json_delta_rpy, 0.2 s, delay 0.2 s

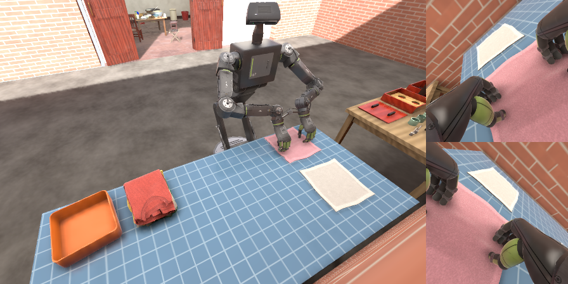R 489 -56 797, 0 0 -100, 100 2 0, 26, tips 15 26 124, 21 66 125, 4 67 125, -13 68 122, -27 70 110. L 486 110 798, -1 0 -100, -100 -2 1, 27, tips 15 -26 125, 21 -68 125, 4 -68 126, -13 -68 122, -27 -69 109. Base. Camera 1078 -784 1607, -67 31 -68, 42 91 0

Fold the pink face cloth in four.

{"right": {"position": {"x": 0.2, "y": -0.3, "z": 1.7}, "thumb": {"thumb_x": 0.9, "thumb_y": 0.3, "thumb_z": 0.3}}, "left": {"position": {"x": -1.0, "y": -0.2, "z": 0.9}, "grip": 0.27, "thumb": {"thumb_x": -1.1, "thumb_y": -0.2, "thumb_z": 0.3}}}
